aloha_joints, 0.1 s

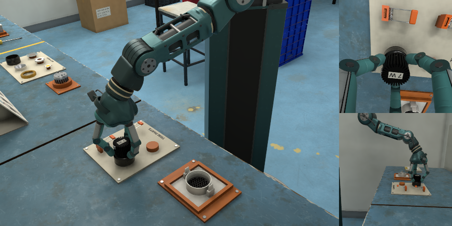R joints 64 13 62 -13 -36 -160, 252 -384 51, 0 0 -100, -25 97 0, 40, tips 0 -29 153, 25 14 153, -24 14 153. Torso joints 837. Base. Camera 889 -272 555, -84 1 -54, 5 100 -5
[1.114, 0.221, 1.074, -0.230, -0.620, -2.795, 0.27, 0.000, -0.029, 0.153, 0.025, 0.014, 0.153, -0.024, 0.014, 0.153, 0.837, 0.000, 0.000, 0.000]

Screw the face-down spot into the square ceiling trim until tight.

[1.114, 0.217, 1.088, -0.227, -0.629, -2.799, 0.16, 0.000, -0.011, 0.145, 0.003, 0.001, 0.141, -0.003, 0.002, 0.142, 0.837, 0.000, 0.000, 0.000]
